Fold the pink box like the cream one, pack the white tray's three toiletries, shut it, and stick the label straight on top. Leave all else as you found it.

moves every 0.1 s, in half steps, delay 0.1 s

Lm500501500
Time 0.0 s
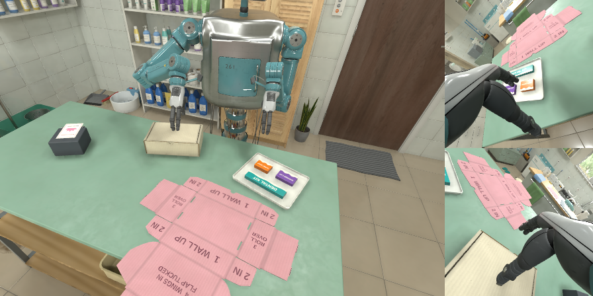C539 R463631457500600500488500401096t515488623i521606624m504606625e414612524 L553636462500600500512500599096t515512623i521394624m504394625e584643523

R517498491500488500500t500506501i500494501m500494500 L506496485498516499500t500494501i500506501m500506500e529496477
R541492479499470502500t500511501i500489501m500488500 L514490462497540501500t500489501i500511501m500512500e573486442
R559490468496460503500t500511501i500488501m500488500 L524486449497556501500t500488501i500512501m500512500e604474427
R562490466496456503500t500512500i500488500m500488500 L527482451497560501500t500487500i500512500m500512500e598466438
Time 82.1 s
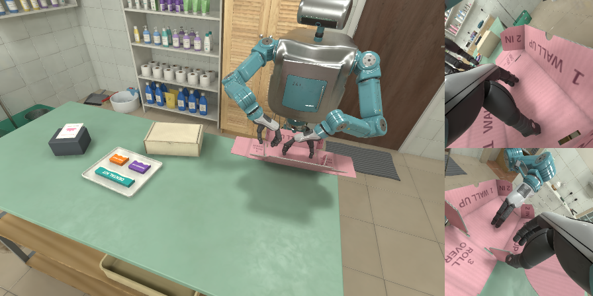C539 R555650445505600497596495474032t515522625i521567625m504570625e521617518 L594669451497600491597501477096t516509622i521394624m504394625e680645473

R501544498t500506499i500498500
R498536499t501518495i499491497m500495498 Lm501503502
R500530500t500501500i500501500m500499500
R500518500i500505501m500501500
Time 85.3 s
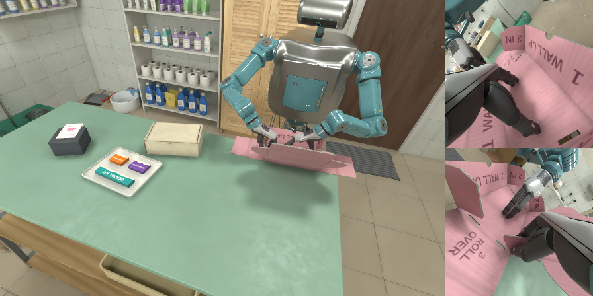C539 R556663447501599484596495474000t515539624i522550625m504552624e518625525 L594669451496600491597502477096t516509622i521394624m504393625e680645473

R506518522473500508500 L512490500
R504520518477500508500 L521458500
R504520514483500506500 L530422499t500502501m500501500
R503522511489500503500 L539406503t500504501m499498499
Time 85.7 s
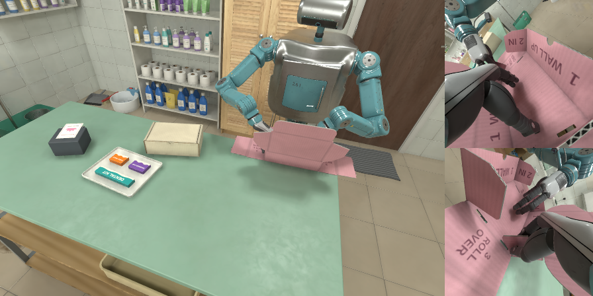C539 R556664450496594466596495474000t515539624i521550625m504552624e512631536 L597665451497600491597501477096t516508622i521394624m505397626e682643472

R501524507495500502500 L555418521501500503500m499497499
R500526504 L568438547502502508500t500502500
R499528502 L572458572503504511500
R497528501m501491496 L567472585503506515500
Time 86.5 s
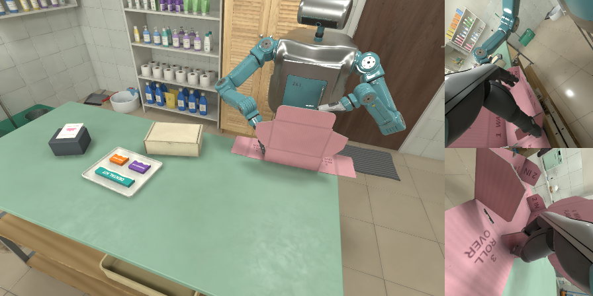C539 R557667451495591459597494475000t515540623i521550626m504552623e512633540 L618647475482598492595515472096t515512623i521394624m504394625e705643479

L498568524500502504500
L502576526
L504574523
L502562513
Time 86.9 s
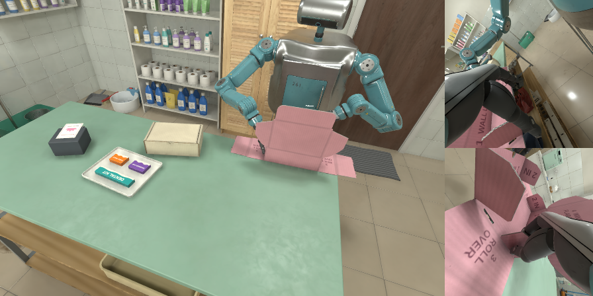C539 R557667451495591459597494475000t515540623i522551626m504552624e512633540 L618662481479597492594517471096t515512623i521394624m504394625e711649491

L497530496
L494498478
L489478466
L487470461
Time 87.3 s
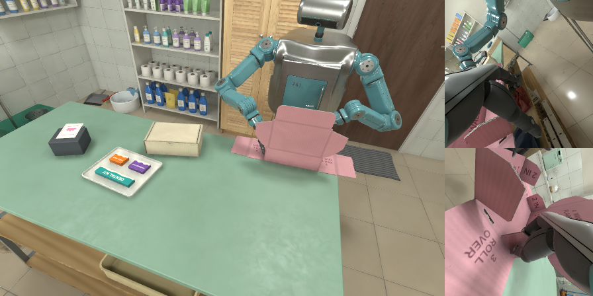C539 R557667451495591459597494474000t515540623i522551626m504552624e512633540 L618666480479598492594517471096t515512623i521394624m504394625e713650494

Ri496471483 L487472461
L490480465
L491486467
L492488468
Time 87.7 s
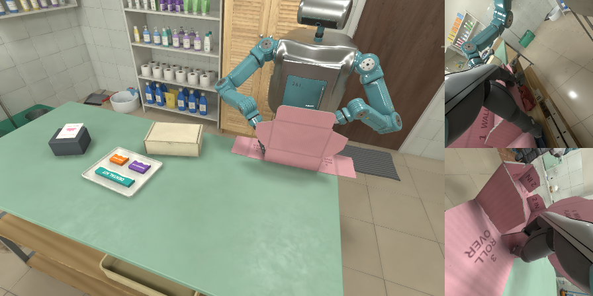C539 R557667451495591459597494474000t515540623i521551626m504552624e512633540 L616661472480598492594517471096t515512623i521394624m504394625e708648488

R496522500496502503500 L494492478m499499500
R496524503484502505500
R497524505471502507500i497472484m500489494
R497526505465502510500
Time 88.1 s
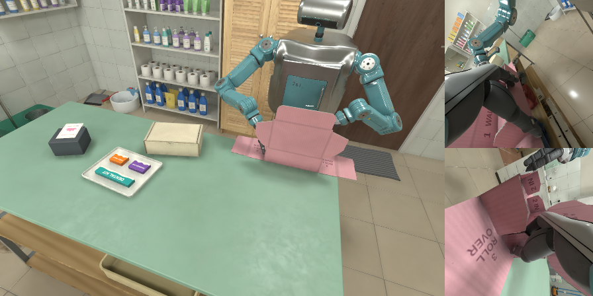C539 R557667451493586450596493474000t515540623i521551626m504552624e511635543 L615659469479598492594517470096t515512623i521394624m504394625e706647485

R498524503468502517500 Lm499498500
R499524502476500523500
R500524500483498534500
R500522500489500544500
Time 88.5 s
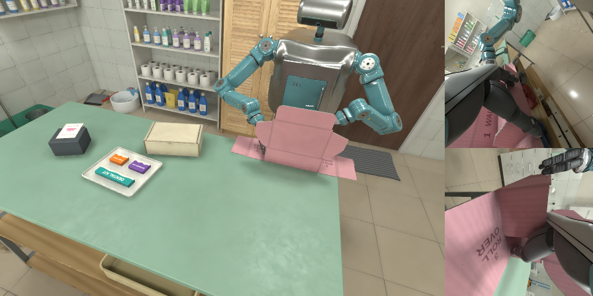C539 R557667451482570431597500475000t514540623i521551626m501552624e510639551 L615659469479597492594517471096t515512623i521394624m504393626e706647485

R498522499495500534500
Lm500500499
R494520499499500506500
hold
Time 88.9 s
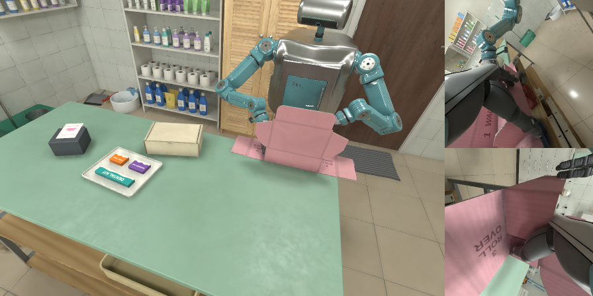C539 R558667451471564429596515475000t516539624i521551626m502550623e512640550 L615660469479597492594517471096t515512623i521394624m504393625e706647485

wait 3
L497502496
hold
Lm500501501
hold
hold
L532504513t500496501i500504501m500505500e531498522
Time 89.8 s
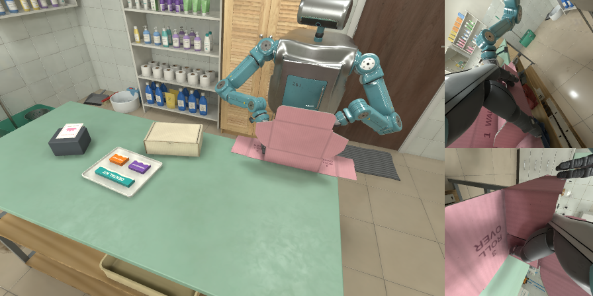C539 R558667451471564429596516475000t516539624i521551626m502550623e512640550 L615660469479597492594518471096t515512623i521394624m505394625e706647485

L565506522t500491501i500510501m500510500
L580502512503496502500t500488501i500514501m500511500
L578498495506492506500t500487500i500512500m500512500
L578494484510486510500t500488500i500512500m500512500
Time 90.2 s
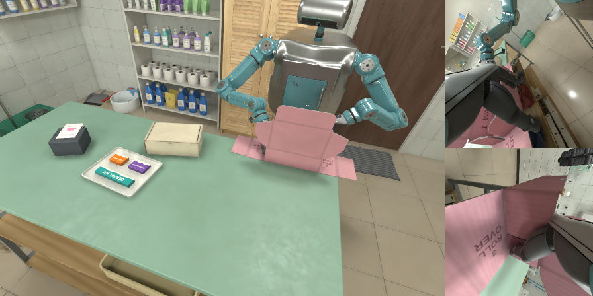C539 R558667451471564429596516475000t516539624i521551626m502550623e512640550 L626660472479597492594519472085t516503624i521404625m504403625e718644491

L581492481515480515500t500488500i500512500m500512500e573462570
L583488478519474520500t500486500i500512500m500512500e560474586
L579486477521472521500t500488500i500510500m500512500e539488586
L550492484514480512500t500490499m500503499
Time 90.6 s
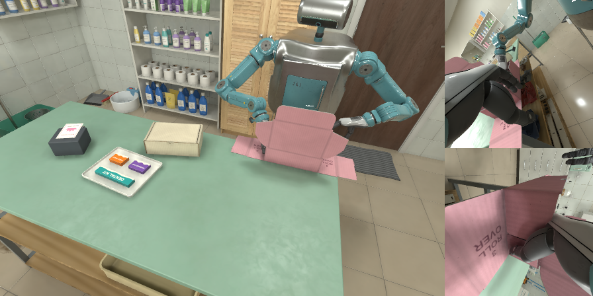C539 R558667451471564429596516475000t516539624i521551626m502550623e512640550 L641658469470595497594529485058t515490624i521418625m505416626e734636507

L518498492t500501500i500502500m500501500
Lt500502500i500501500m500501500
Lt501487498i500511498m500507499
L497496498500498500500t500498500i500501500m500502500
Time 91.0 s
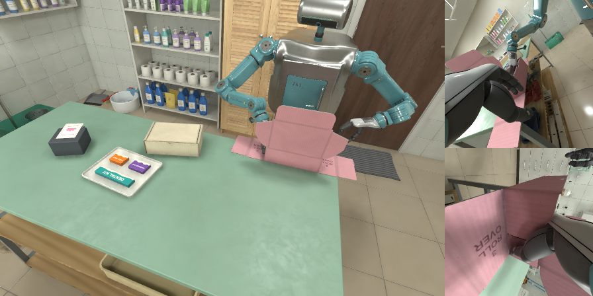C539 R558667451471564429596516475000t516539624i521551626m502550623e512640550 L649656467463593501593537498043t515483624i521425625m505423625e736636514

L485458482500482500500t500491498i500505499m500503499
L469420462501466498500t499506501i500494501m500499501
L451408448501460498500
L438416443501462498500
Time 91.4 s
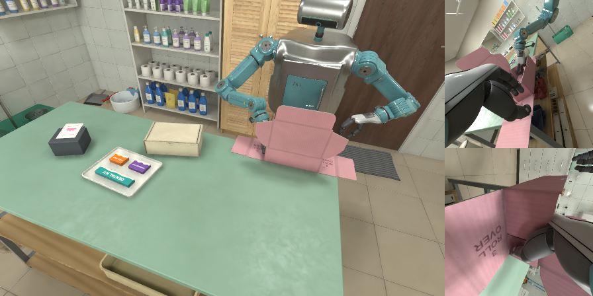C539 R558667451471564429596516475000t516539624i521551626m502550623e512640550 L646647463464593496593537510031t516475623i521430625m505427625e737633509

L435434448501468498500i500499500
L436450458502472497500e450490408
L424466472502474497500e413528410
L403476481503476495500e379542405
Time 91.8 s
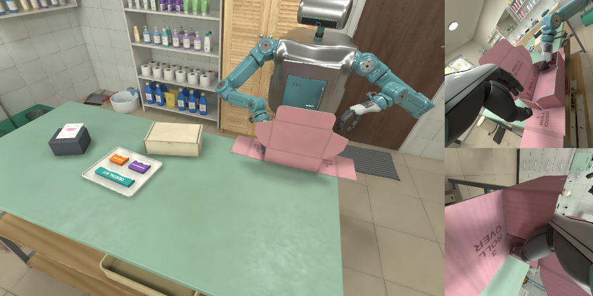C539 R558667451471564429596516475000t516539624i521551626m502550623e512640550 L634633452468594488588534533040t515481624i521426625m505426626e732625488

L382480482504480493500e347534404
L366482478504482493500
L377486471504486493500
L402492462503490495500
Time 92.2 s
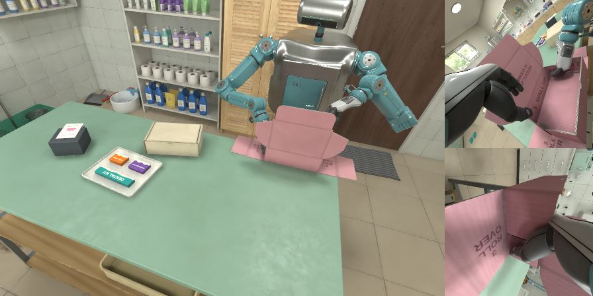C539 R558667451471564429596516475000t516539624i521551626m502549623e512640550 L610628447475596486583528547040t515481624i521426625m505426626e701632467

L437496449
L462500437
L476504432
L478504433
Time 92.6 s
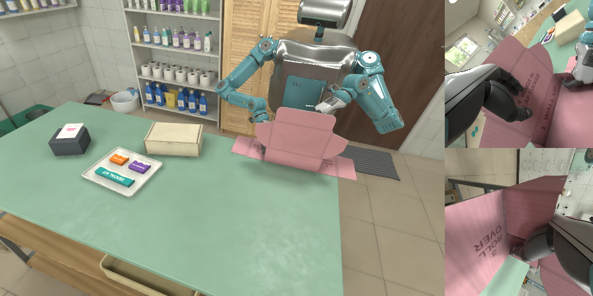C539 R558667451471564429596516475000t516539624i521551626m502549623e512640549 L595627437478597487582525552040t515481624i521426625m505426626e684629461

L484502443m499499500
L488500459m499498500
L498502495m499497500
L510502531
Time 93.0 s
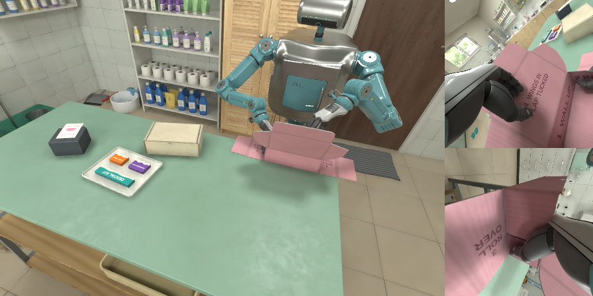C539 R557667451471564429595516475000t516539624i521551626m502549623e512640550 L591627426478597487582526551039t515481624i521426625m504428625e680627460

L520502559m499497500
L525504574
L537504569500502500500
L551506556499508502500
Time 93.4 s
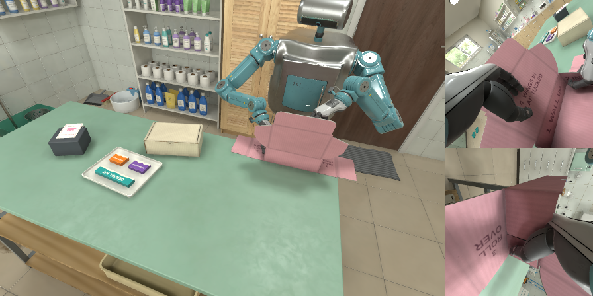C539 R557667451471564429595516475000t516539624i521551626m502549623e512640550 L594626435477596486582526551040t515481624i521426625m504425625e684629462

L575508537499516506500m501501500
L597512524498522508500
L612514516497528510500
L619516513496530511500m500501500
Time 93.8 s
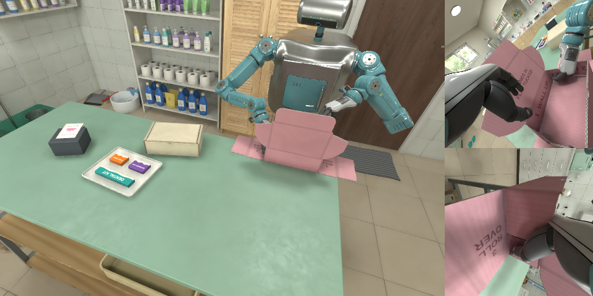C539 R557667451471564429596516475000t516539624i521551626m502549623e512640550 L610628446472595487585531542040t515481624i521426625m504425625e703632468

L611516511495528513500
L594516511498524512500
L581520511498522512500e569486586
L576532515498520512500e531536588
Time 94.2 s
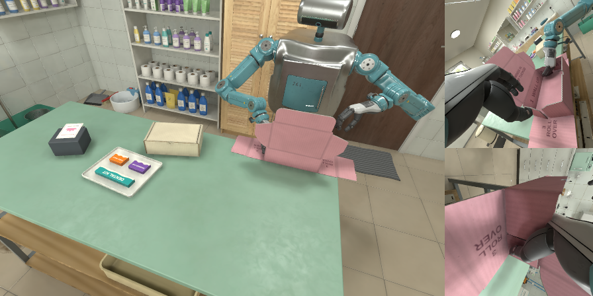C539 R557667451471564429596516475000t516539624i521551626m502549623e512640550 L633631450461592490589540523040t515481624i521426625m504426625e733623488

L575548517498518512500e508564593
L573566517499518513500
L569580520498520515500
L565592520500518516500
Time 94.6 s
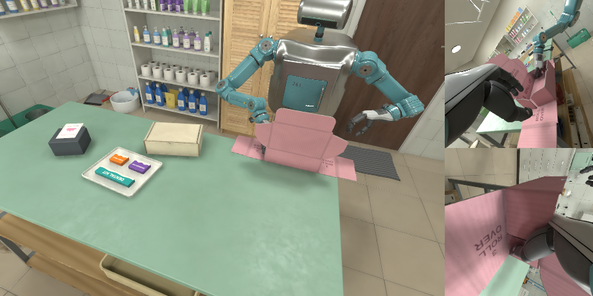C539 R557667451471564429596516475000t516539624i521551626m502549623e512640550 L649640454451587495586549510040t515481624i521426625m504426625e736634507

L550584516499514513500
L526548510501508507500
L508516502
hold
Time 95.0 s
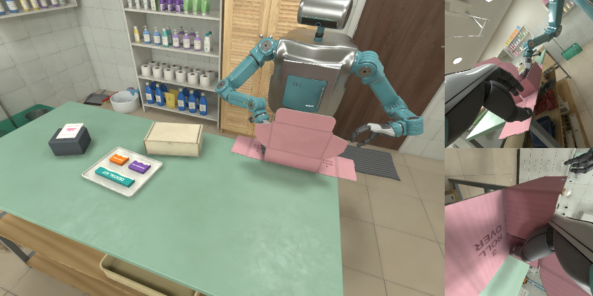C539 R557667451471564429595516475000t516539624i521551626m502549623e512640550 L659655458442581499581558501040t515481624i521426625m504426625e732643519

hold
hold
L509546489500506512500
L517592482502512522500
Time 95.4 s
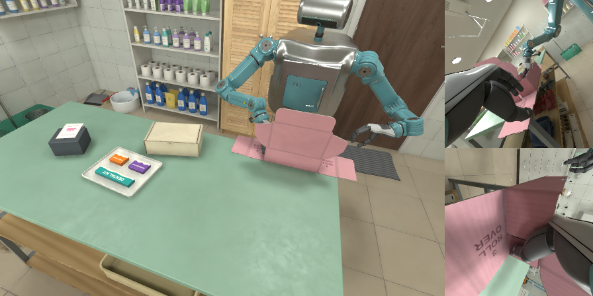C539 R557667451471564429595516475000t516539624i521551626m502549623e512640550 L659656458442581500581558500040t515481624i521426625m504426625e732643519

L511612481502512522500
L500612479501508514500
L489612475501504507500
L479606472
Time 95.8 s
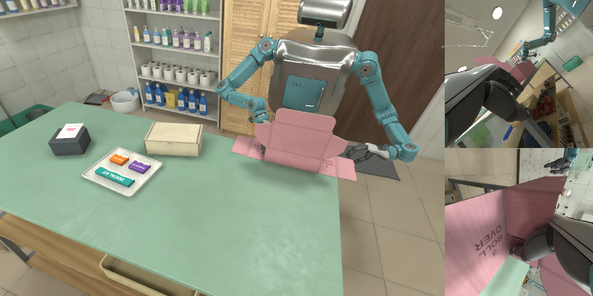C539 R557667451471564429595516475000t516539624i521551626m502549623e512640550 L660679454430571506571570495040t515481624i521426625m504426625e722651516

L476568469499500497500
L481526464
L485504462
L485500464
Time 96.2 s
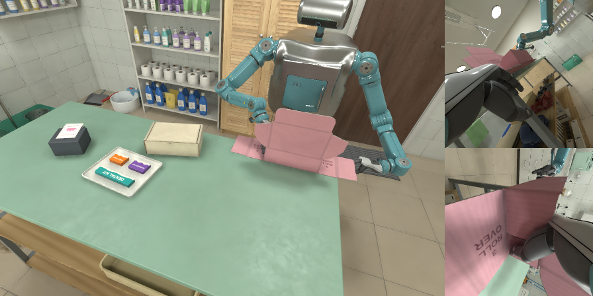C539 R557667451471564429595516475000t516539624i521551626m502549623e512640550 L656691447430571506571570494040t515481624i521426625m504426625e713655507

L490500476
hold
hold
hold
hold
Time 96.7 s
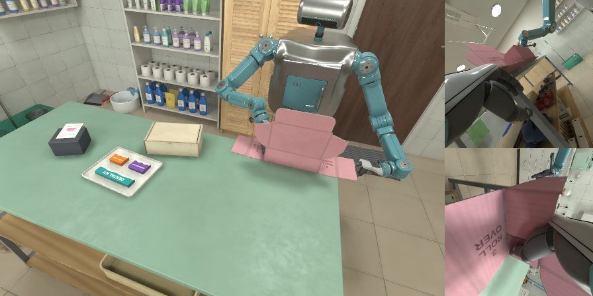C539 R557667451471564429595516475000t516539624i521551626m502549623e512640550 L654691443431572506572570494040t515481624i521426625m504426625e710655502

L504486497
L506470497
L505456496e523488504
L502444497
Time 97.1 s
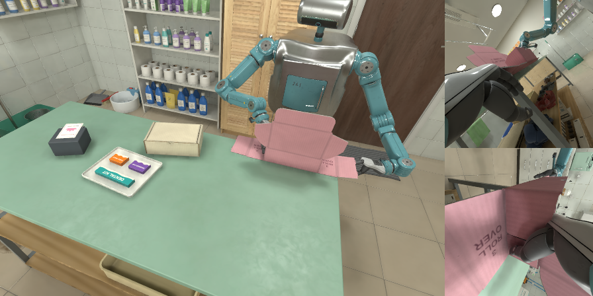C539 R557667451471564429595516475000t516539624i521551626m502549623e512640550 L655687443431572505572569495040t515481624i521426625m504426625e712654503

L498430499501500498500
L493422501499500497500
R497522498 L479418500499500497500m500499500
L470422500500500496500
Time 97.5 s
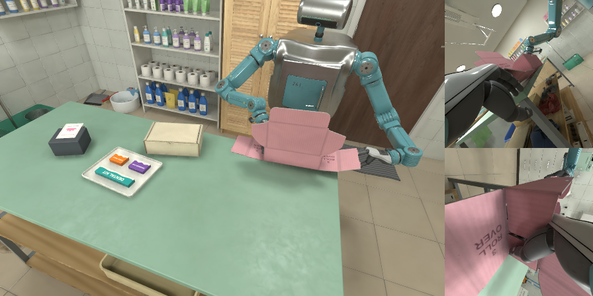C539 R557667451471564429596516475000t516538624i521551626m502548622e512640550 L655671443432573505573568494040t515481624i521426625m504426625e717651504

L467436498501502498500
L468452496
Rm502495497 L466462495501504503500
L464466491500506504500
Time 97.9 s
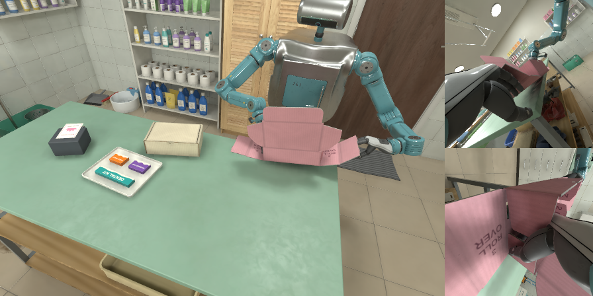C539 R557667451471563428596516475000t517537624i521550625m503546621e512640550 L648658443433574506574567494040t515481624i521426625m504426625e719649501

L460472485502510505500m500498501
L456474476502512505500
L451476468502514508500
L444478464502514513500m500499500
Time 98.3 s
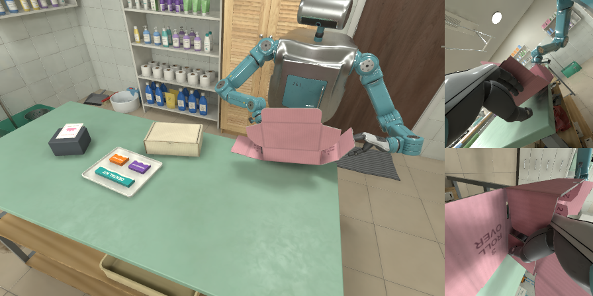C539 R557667451471563428596516475000t517537624i521550625m505546621e512640550 L639651439431571512570570488040t515481624i521426625m504425626e714648493

L434480466504514521500
L429484472506512526500
L438488488506510522500m500499500
L453492502505506516500
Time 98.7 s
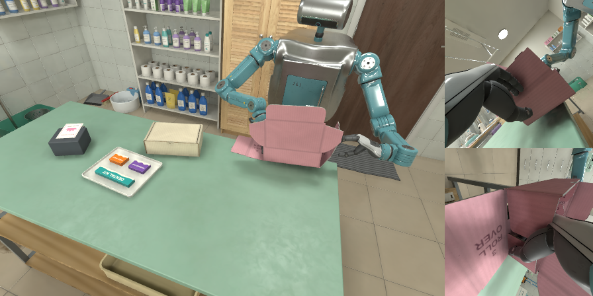C539 R557667451471563428595516475000t517537624i521550625m505546621e512640550 L627647434423560521559580485040t515481624i521426625m504426626e699648482

L475496504i500499500m500499499
hold
Lm500501500
Li500497500
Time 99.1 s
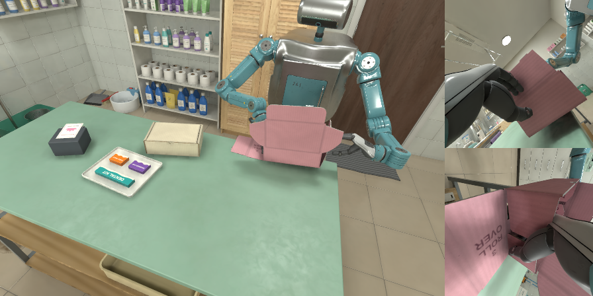C539 R557667451470563428595516475000t517537624i521550625m505547621e512640550 L621646434419554524552584485040t515481624i521427625m504425625e694649481

hold
hold
L518506492497498489500i500497501
L541514484494496478500
L554520482495496476500e547478494
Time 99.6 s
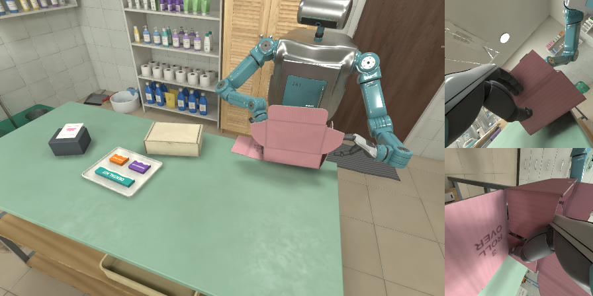C539 R557667451470563428595516475000t517537624i521550625m505547621e512640550 L622646434421557523555582484040t515481624i521426625m504426625e695649481

L555528483496496479500
L561546481495494484500i500501500m500499500
L568560481496494486500i500502500
L566560484499496490500
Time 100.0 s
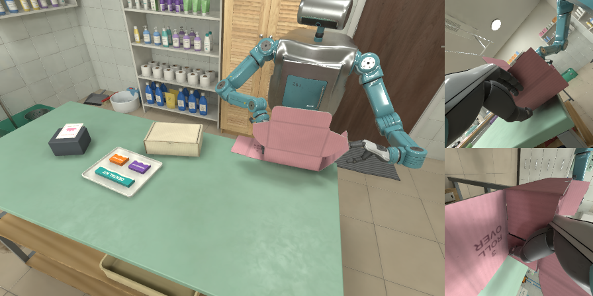C539 R558667451470563429595516475000t516538624i521550625m505547622e512640550 L637655430430570517568572484041t515481624i521424626m504426625e704645481

L556548485499496493500
L538510489
L520470493499500497500
L497452496500502500500
